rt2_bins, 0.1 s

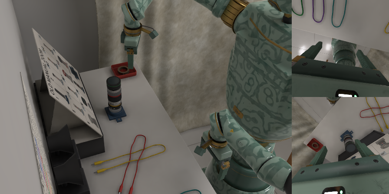R 452 -333 1084, 1 0 -100, 51 86 0, 90. L 342 136 918, 0 0 -100, 0 -100 0, 110. Base. Camera 849 671 1874, -31 -67 -68, -92 40 2

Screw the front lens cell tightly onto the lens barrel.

0 128 128 128 128 128 128 47 128 128 128 128 128 128 0 128 128 128
